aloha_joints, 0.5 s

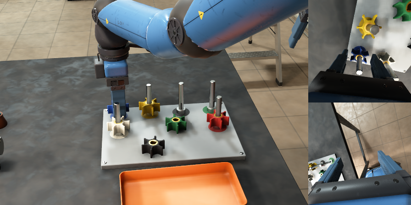R joints -20 22 100 0 -102 -144, 583 -37 171, 32 11 -94, -25 -95 -20, 94. L joints 19 46 38 0 -84 68, 644 413 47, 0 0 -100, -100 5 0, 62. Torso joints 703. Camera -226 497 571, 84 -16 -52, -21 -98 -3
[0.337, 0.797, 0.671, -0.001, -1.469, 1.185, 0.66, -0.342, 0.380, 1.751, -0.001, -1.782, -2.511, 1.00, 0.703]

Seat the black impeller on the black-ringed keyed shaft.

[0.340, 0.591, 1.317, 0.006, -1.907, 1.241, 0.66, -0.343, 0.379, 1.753, -0.001, -1.783, -2.510, 1.00, 0.703]
